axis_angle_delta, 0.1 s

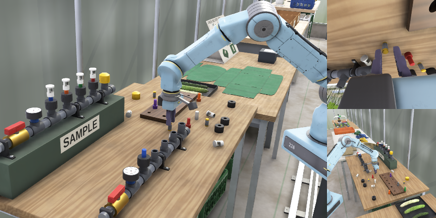R 602 -223 39, 0 1 -100, -70 -72 0, 25. Base. Camera 1078 882 571, -35 -86 -37, -93 36 5

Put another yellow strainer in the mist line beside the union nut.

position: -0.1 0.0 -0.2
base: 0.0 0.0 0.0
